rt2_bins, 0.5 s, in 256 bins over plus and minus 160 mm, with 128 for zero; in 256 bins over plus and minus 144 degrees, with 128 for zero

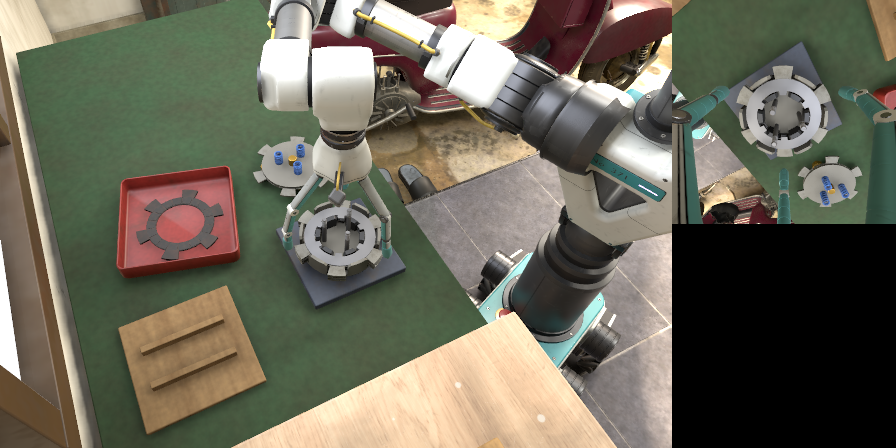R 439 -297 83, 0 1 -100, 16 -99 -1, 166, tips 0 -90 199, 77 45 199, -77 45 200. Camera 817 47 787, -43 -40 -81, -70 72 2

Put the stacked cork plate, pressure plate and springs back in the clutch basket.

0 108 76 154 128 128 111 11 128 128 128 128 128 128 128 128 128
